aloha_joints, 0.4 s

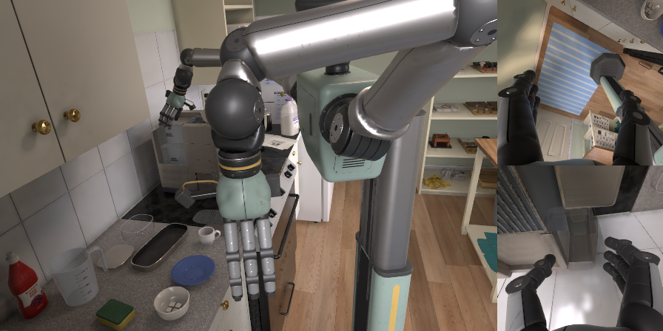R joints 126 65 -126 68 -68 3 25, 624 -645 372, 42 -18 -89, 39 92 0, 76, tips 0 -48 145, 23 46 147, 0 45 147, -23 45 147. L joints 16 134 -10 122 -72 41 -151, 326 463 446, 0 0 -100, 0 -100 0, 126, tips 0 76 145, 23 -74 147, 0 -74 147, -23 -74 147. Torso joints 931. Base. Camera 326 895 790, -2 -91 -41, -99 6 -9
[0.271, 2.344, -0.167, 2.131, -1.264, 0.715, -2.644, 1.00, 0.000, 0.076, 0.145, 0.023, -0.074, 0.147, 0.000, -0.074, 0.147, -0.023, -0.074, 0.147, 2.207, 1.129, -2.202, 1.189, -1.189, 0.058, 0.435, 0.60, 0.000, -0.048, 0.145, 0.023, 0.046, 0.147, 0.000, 0.045, 0.147, -0.023, 0.045, 0.147, 0.931, 0.000, 0.000, 0.000]

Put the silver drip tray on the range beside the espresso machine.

[0.268, 2.344, -0.164, 2.130, -1.263, 0.716, -2.643, 1.00, 0.000, 0.076, 0.145, 0.023, -0.074, 0.147, 0.000, -0.074, 0.147, -0.023, -0.074, 0.147, 2.295, 1.141, -2.170, 1.221, -1.303, 0.041, 0.430, 0.60, 0.000, -0.049, 0.145, 0.023, 0.047, 0.147, 0.000, 0.046, 0.147, -0.023, 0.046, 0.147, 0.931, 0.000, 0.000, 0.000]
